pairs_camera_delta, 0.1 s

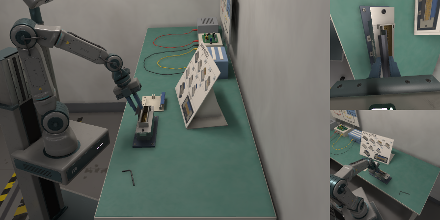R -118 -12 1620, 43 82 37, 90 -37 -22, 18. Base. Camera 909, -5 -87 -49

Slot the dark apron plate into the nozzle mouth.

position x=+0 y=+4 z=-2 grip=-18 | base forward=+0 left=+0 turn_left=+0.0
